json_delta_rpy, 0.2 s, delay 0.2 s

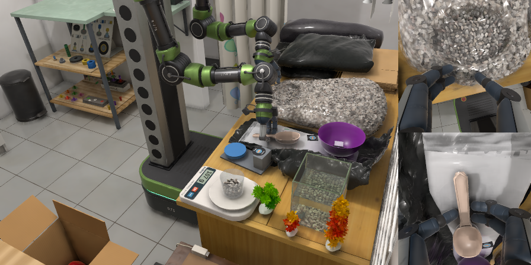R 533 -233 704, 17 1 -99, -7 100 0, 20, tips 0 -19 129, 12 18 131, -12 18 130. L 427 80 753, 37 -11 -92, -30 -95 0, 37, tips 0 27 146, 12 -29 147, -12 -25 147. Base. Camera 880 -1224 1504, -44 68 -58, 87 48 -10

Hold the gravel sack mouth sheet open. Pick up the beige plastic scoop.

{"right": {"position": {"x": 0.5, "y": -0.4, "z": 0.2}, "grip": 0.10, "thumb": {"thumb_x": 0.0, "thumb_y": -2.8, "thumb_z": 0.1}, "index": {"index_x": 0.0, "index_y": -2.6, "index_z": 0.1}, "middle": {"middle_x": 0.0, "middle_y": 3.5, "middle_z": 0.2}}, "left": {"grip": 0.14, "thumb": {"thumb_x": 0.0, "thumb_y": -2.0, "thumb_z": -0.8}, "middle": {"middle_x": 0.0, "middle_y": 2.2, "middle_z": 0.1}}}
